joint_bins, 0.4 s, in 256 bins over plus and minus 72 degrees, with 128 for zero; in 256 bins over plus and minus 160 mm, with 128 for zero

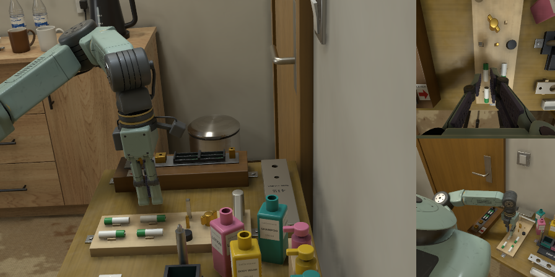R joints -44 106 75 124 71 92 -69, 586 -139 87, 4 -1 -100, -24 -97 0, 18. Torso joints 552. Base. Camera 550 -1076 610, 15 90 -41, 98 -20 -8

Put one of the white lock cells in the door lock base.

130 127 130 127 127 129 128 38 128 128 128 128
